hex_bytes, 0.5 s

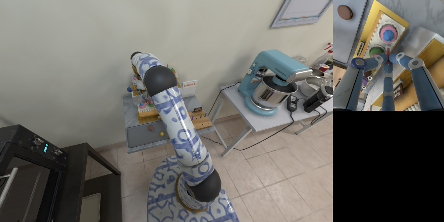R -137 571 579, 0 100 0, -26 1 97, 4, tips 0 -10 146, 8 5 147, -8 5 147. Base. Head -14 51. Camera 723, 0 78 63, 100 0 0

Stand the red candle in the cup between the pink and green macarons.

7FD7FF85A800800800FFF8007F280481380480A7E9810811800800800800800
